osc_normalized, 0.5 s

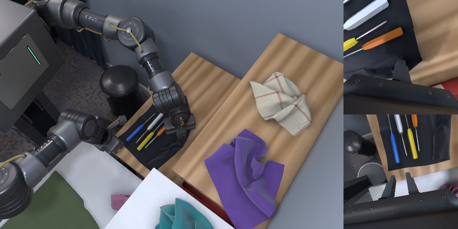R 476 -16 872, 5 25 -97, 97 -24 -1, 28. L 663 137 814, 3 -2 -100, 78 63 1, 0. Base. Camera 858 -269 1842, -23 41 -88, 90 44 -3

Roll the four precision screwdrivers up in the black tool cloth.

[0.000, 0.000, 0.000, 0.000, 0.000, 0.000, 0.50, 0.140, 0.043, -0.001, -0.016, -0.034, -0.191, 0.99, 0.000, 0.000, 0.000]
